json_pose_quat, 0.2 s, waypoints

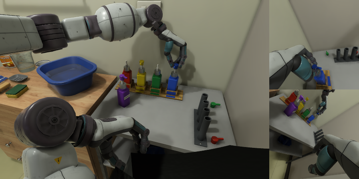R 377 -19 911, 0 -39 -92, 95 -29 12, 50, tips 22 23 154, 30 93 155, 6 93 154. L 876 -12 980, -19 -12 -97, -51 86 -1, 3, tips 24 -46 151, 32 -81 156, 6 -57 149. Base. Camera 163 -145 1306, 74 37 -57, 44 -90 -2
{"right": {"position": [0.377, -0.019, 0.911], "rotation": [0.161, 0.796, 0.573, -0.115], "gripper": 0.050, "thumb": [0.022, 0.023, 0.154], "index": [0.030, 0.093, 0.155], "middle": [0.006, 0.093, 0.154]}, "left": {"position": [0.876, -0.012, 0.980], "rotation": [0.110, 0.262, -0.958, 0.034], "gripper": 0.003, "thumb": [0.024, -0.046, 0.151], "index": [0.032, -0.081, 0.156], "middle": [0.006, -0.057, 0.149]}, "base": [0.000, 0.000, 0.000]}

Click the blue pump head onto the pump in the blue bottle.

{"right": {"index": [0.030, 0.092, 0.155], "middle": [0.006, 0.094, 0.154]}, "left": {"position": [0.876, -0.012, 0.978], "rotation": [0.110, 0.262, -0.958, 0.033], "gripper": 0.001, "thumb": [0.026, -0.053, 0.149], "index": [0.027, -0.071, 0.153], "middle": [0.006, -0.056, 0.148]}}
